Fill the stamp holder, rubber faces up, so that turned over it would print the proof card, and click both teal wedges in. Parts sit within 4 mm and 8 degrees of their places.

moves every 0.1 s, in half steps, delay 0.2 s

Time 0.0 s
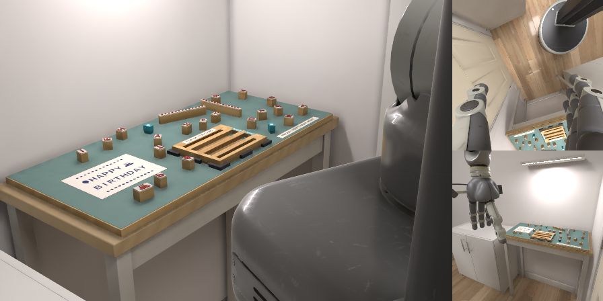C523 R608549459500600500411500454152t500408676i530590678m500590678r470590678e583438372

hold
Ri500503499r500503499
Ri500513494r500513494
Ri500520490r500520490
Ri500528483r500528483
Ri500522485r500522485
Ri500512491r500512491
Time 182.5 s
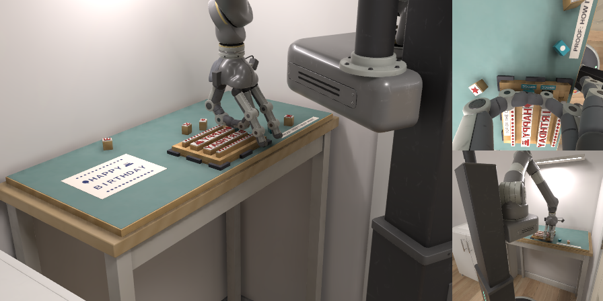C523 R500620570501600499578499438000t500490654i530605671m500506656r470605671e495470515

R503480497i500497501
R502476499t500509494i500506497m500482488r500505497
R500480500t500496499i500516490m500501497r500516491
R500486500t500486502i500518488m500516501r500523484
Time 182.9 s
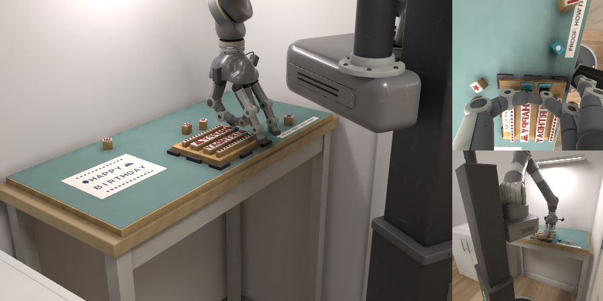C523 R500616569502600499578498438000t500490656i530600674m500506658r470598675e496467513

R500490500t500486503i500514490m500517502r500520485
R500494500t500489502i500513490
Rr500508493
hold
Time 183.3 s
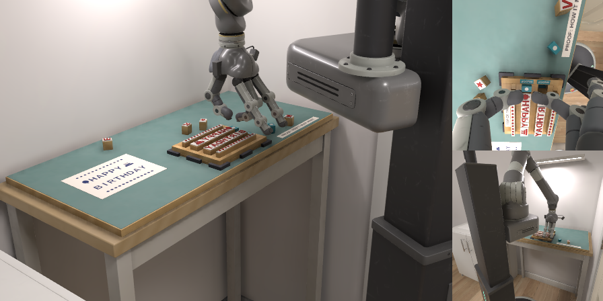C523 R500614569502600499578498438017t500478658i530618663m500519659r470617663e497466512

hold
hold
Rr500505496
hold
R500498500r500503497
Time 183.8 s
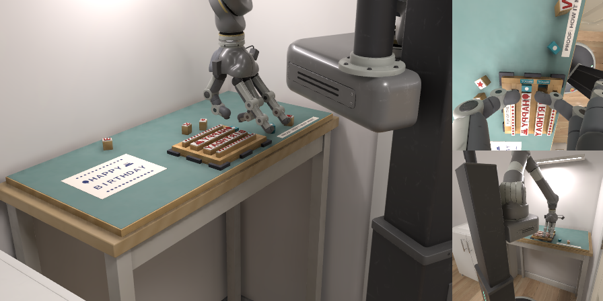C523 R500614569502600499578498438025t500475658i530625657m500523660r470621660e497465512

R501496502
R507492502500506500500
R514492506499514498500
R533494513498528499500
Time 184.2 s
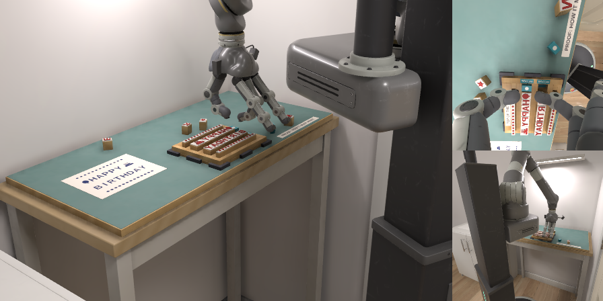C523 R500614570502600499578498438025t500474658i530625657m500523660r470624657e497465511

R554496521498546499500
R569498530495558497500
R574502530495562497500
R566508526497556497500
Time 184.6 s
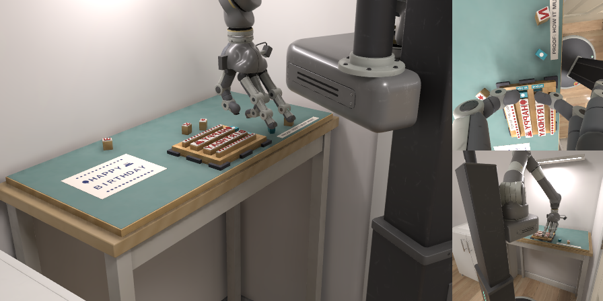C523 R507612572502600497563496423025t500474658i530625657m500523660r470625657e497466513

R552514520498544499500
R533518513498526499500
R514520506500512500500
R504516501500504500500
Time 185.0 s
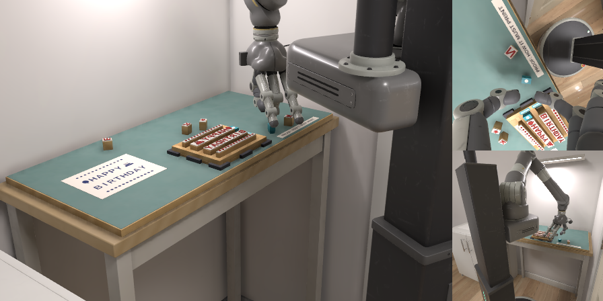C523 R521614578502600493526493404025t500474658i530625657m500523660r470625657e497471522

R502508499
R500504500
hold
hold
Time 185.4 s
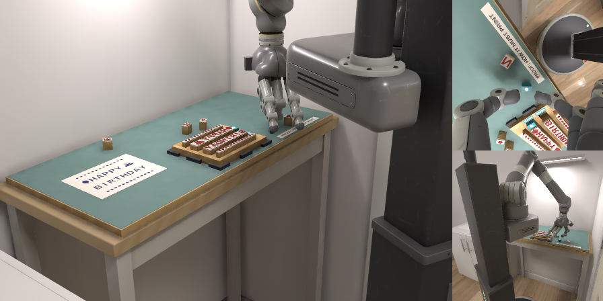C523 R523617579501600492521492402025t500474658i530625657m500523660r470625657e497473525

hold
R500510500
R500520500
R500522500
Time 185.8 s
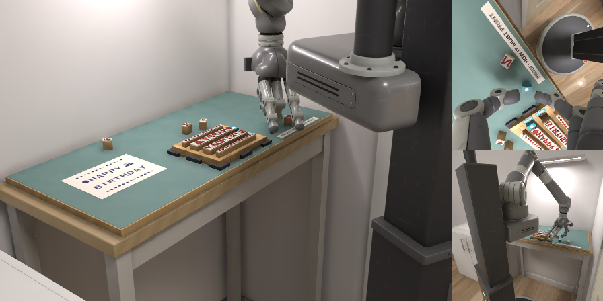C523 R523618579501600492521492402025t500474658i530625657m500523660r470625657e496474525

R500516500t500505500m500496500
R500510500m500495500
R500506500t500505500m500495500
Rt500504500m500495500
